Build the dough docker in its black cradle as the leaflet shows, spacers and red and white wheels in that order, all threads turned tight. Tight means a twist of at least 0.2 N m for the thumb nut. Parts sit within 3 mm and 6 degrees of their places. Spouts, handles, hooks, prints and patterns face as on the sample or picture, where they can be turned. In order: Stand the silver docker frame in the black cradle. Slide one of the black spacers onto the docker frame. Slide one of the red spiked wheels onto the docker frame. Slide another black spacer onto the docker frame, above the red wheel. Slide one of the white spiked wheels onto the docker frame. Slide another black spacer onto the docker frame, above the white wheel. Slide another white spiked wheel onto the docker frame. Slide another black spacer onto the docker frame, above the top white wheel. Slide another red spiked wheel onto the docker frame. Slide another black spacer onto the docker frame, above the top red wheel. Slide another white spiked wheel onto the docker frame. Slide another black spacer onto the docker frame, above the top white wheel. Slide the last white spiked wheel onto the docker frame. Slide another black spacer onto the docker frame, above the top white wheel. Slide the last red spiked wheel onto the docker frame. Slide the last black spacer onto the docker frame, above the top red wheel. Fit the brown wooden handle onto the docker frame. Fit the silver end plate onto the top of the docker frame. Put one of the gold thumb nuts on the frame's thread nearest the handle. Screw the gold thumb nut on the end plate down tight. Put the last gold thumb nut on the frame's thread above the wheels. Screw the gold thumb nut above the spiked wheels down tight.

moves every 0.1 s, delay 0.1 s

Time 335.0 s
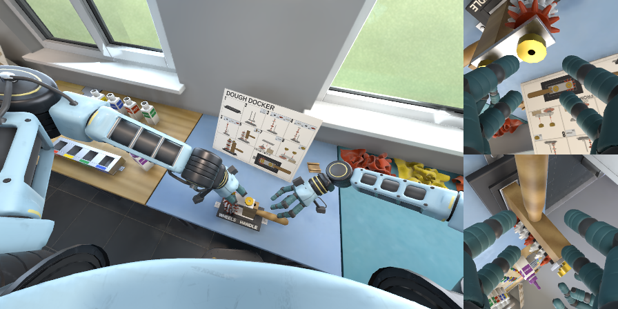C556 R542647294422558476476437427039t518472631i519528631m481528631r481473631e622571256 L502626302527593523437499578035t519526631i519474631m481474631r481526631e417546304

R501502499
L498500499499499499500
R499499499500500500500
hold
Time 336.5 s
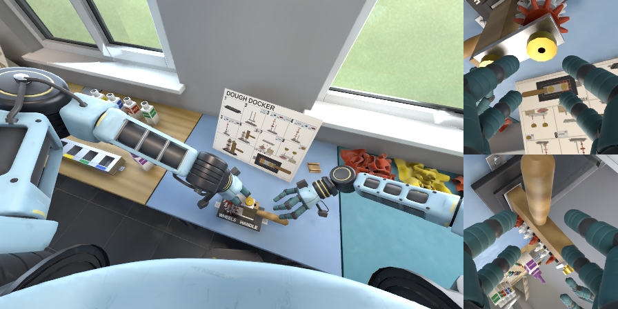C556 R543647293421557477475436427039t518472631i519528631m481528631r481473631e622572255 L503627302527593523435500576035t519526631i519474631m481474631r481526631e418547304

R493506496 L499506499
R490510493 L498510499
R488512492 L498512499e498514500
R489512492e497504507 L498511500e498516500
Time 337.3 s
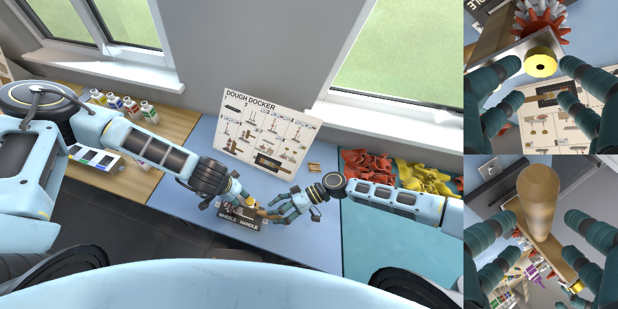C556 R538652290421557477475436427039t518472631i519527631m481527631r481473631e621574257 L503631302527593523435500576028t519521631i519477631m481479631r481522631e418552304

Rt500505500i500494500m500495500r500505500 Li500501500
Rt500505500i500494500m500495500r500505500 Lt500497499i500504499m500505498r500496498
Rt500505500i500494500m500495500r500505500 Lt500495497i500510497m500509496r500492496
Rt500505500i500494500m500495500r500505500 Lt500492496i500514495m500512495r500489495
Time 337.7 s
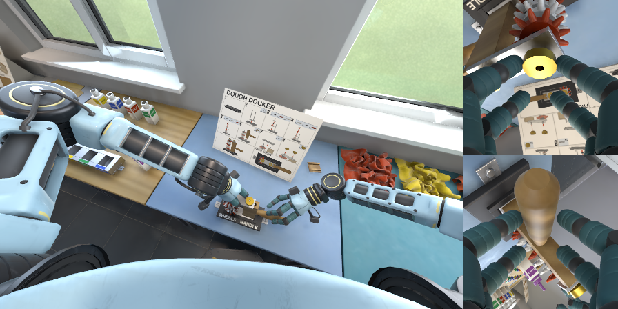C556 R537653290421557477475436427025t518479631i519520631m481521631r481479631e621574258 L503631302527593523435500576025t519519631i519478631m481484631r481516630e418553304

Rt500500499i500494500m500495500r500505500 Li500513496m500509497
Rt500499499i500499499m500495500r500505500 Lt500492498i500513496
Ri500500499m500495500r500505500 Lr500498500
Rm500495500r500505500
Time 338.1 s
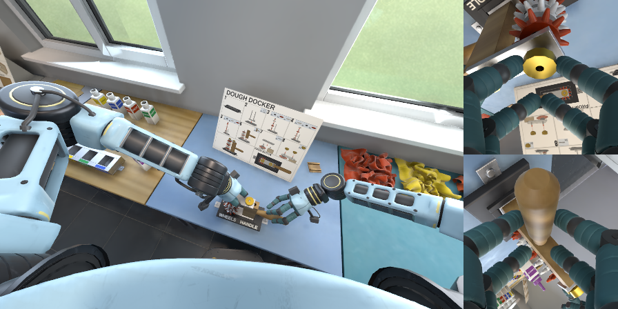C556 R537653290421557477475436427023t518479631i519518632m481516631r481485631e621574258 L503631302527593523435500576023t519519630i519479630m481493627r481508627e418553304

Rm500495500r500505500 Lt500493498i500511497m500499500r500500501
Rm500495500r500505500 Lt500496500i500507499m500496502r500504502
Rt500499500m500495500r500505500 Lt500497500i500506499m500495502r500505502
Rm500495500r500505500
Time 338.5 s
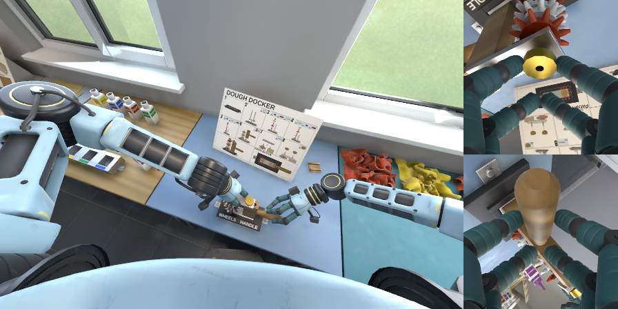C556 R537653290421557477475436427024t518479631i519519631m481510631r481490631e621574258 L503631302527593523435500576024t519519631i519479631m481491628r481509628e418553304

Rm500495500r500505500 Lt500496499
Rt500503500i500495499m500497499r500504499
Rt500506499i500490497m500492496r500508496
Rt500509497i500485495m500488493r500513493
L500500498501504500500
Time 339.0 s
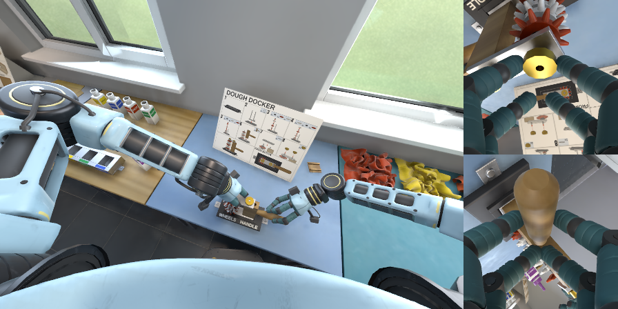C556 R537653290421557477475436427021t518480631i519517631m481506631r481494631e621574258 L503631302527593523435500576024t519520631i519479631m481488629r481512629e418552304

R499500498t500509498m500488494 L500500497500524500500
Rt500508498r500512494 L501500494500546500500e492482496
L501500493500562500500e492479496
L500500493500568500500t500495498i500508497m500502499r500498499e498482498
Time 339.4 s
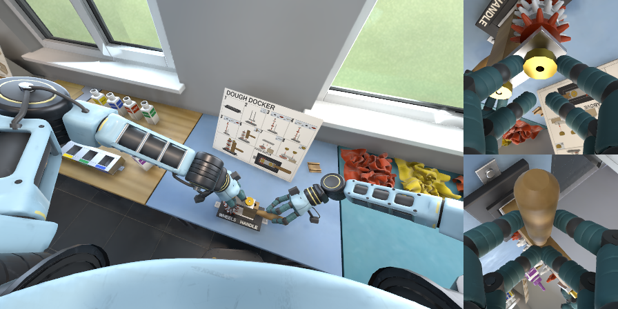C556 R537653290421557477475436427020t518480631i519517631m481506630r481495631e621574258 L503632300534594509473500596024t519520631i519479631m481488629r481512629e416548303

L499500493500570500500t500494498i500509497m500503499r500497499e504490501
L499499493500570499500t500493498i500510497m500504499r500496499e507502503
L497499493500571499500i500512496m500504498r500496498e511511505
L495499493499571499500t500492498i500513496m500504498r500496498e518514507
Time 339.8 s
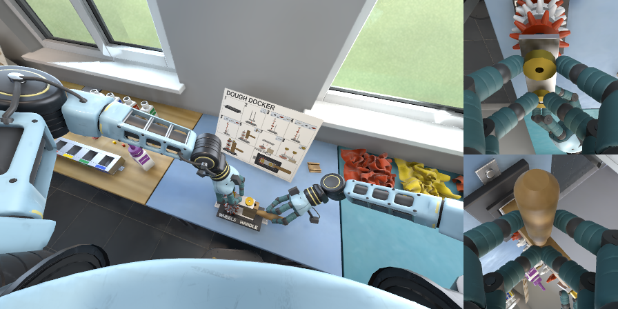C556 R537653290421557477475436427020t518480631i519517631m481506630r481495631e621574257 L503631298529594481554500584023t518519631i519480631m481492628r481509628e418547303

L494499493499571499500
L493499495499571500500t500492497
L492500496500571500500i500512496
L492499498500571500500
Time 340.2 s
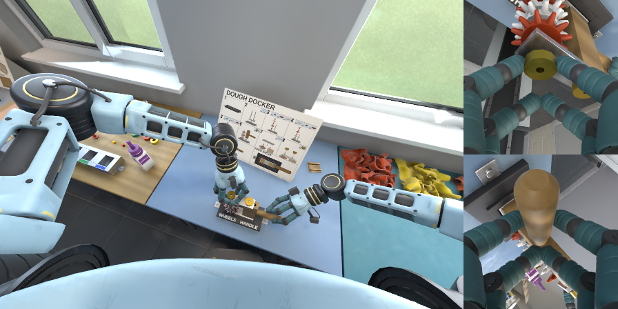C556 R537653289421557477475436427020t518480631i519517631m481506630r481495631e621574257 L500632296504594465599500514022t518519631i519480631m481493627r481508627e427551307

L492499500500571500500
L492499502500570500500e534496503
L493499503500570500500
L493499504500570500500
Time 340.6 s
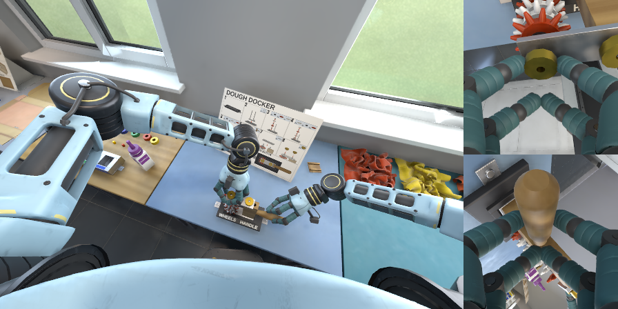C556 R537652289421557477475436427020t518480631i519517631m481506630r481495631e621574257 L497631296477594473575500434022t519520631i519481631m481493627r481508627e439550308

L495499505500570501500
L496499506500570501500
L498499506500570500500e517485498
L499499506500570500500e511485498
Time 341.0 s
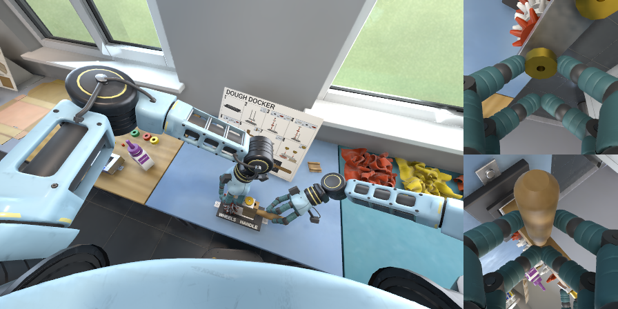C556 R537652289421557477475436427020t518480631i519517631m481506630r481495631e620574257 L496631299464593500500500400022t519519631i519481631m481493627r481508627e446547308

L500499506500570500500e505484498
L502500505500570500500e499482498
L503499505500570500500e493482498
L504499504500570500500t500494498i500509497
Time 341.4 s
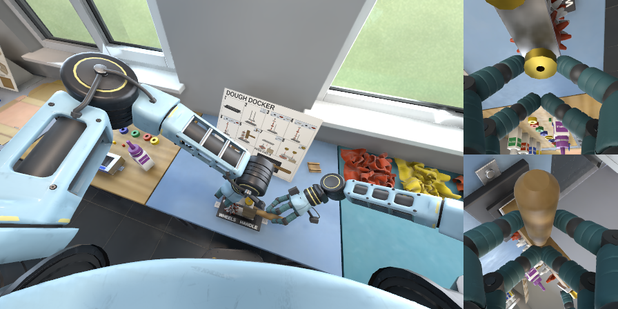C556 R537653290421557477475436427020t518480631i519516631m481506630r481495631e620574258 L497632302476593527425500434022t519519630i519480631m481493627r481508627e447542307

L505499502500570500500t500498500i500503499m500501500r500499500
L505499500500563499500t500501500i500499500m500499500r500501500
L501499499500523499500t500504500i500497500m500497500r500503500
L496499498500478499500t500506500i500495500m500494500r500506500
